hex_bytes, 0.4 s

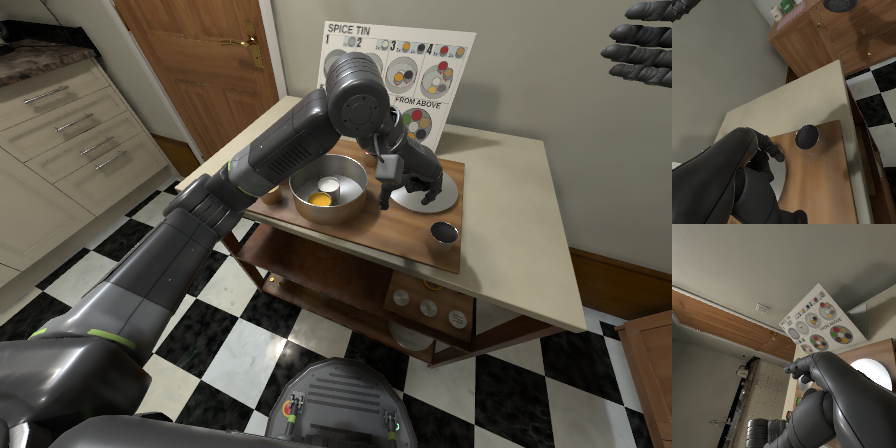R 322 48 265, -99 -11 5, 2 27 96, 96, tips 15 -12 123, 21 106 124, 4 106 125, -13 107 122, -28 104 102. L 126 314 290, 0 100 6, -99 1 -13, 43, tips 15 -7 124, 15 -86 125, 6 -44 74, -10 -40 66, -21 -39 59. Camera 429, -2 79 61, 100 2 0

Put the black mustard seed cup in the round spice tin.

8008007FF8008008000008008008008008008008008008008008008008008008009A350B9677DB8905C18EF800800800800800800800800800800800800800800800
